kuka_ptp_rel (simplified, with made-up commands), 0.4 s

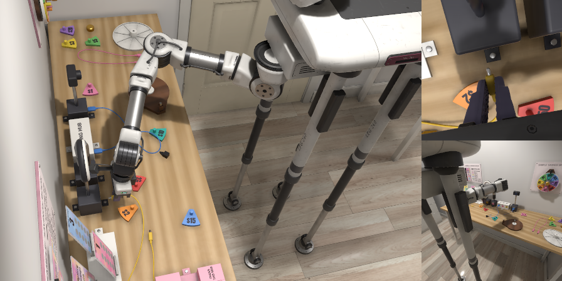R joints 32 95 -104 102 -97 72 -107, 761 151 51, 18 -1 -98, -2 -100 0, 11. Torso joints 654. Camera 837 941 1408, -26 -55 -79, -95 28 11

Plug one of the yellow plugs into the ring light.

PTP_REL {A1 0.18, A2 -0.21, A3 -0.13, A4 -1.05, A5 0.12, A6 -0.25, A7 -1.22}
GRIP(0.0)
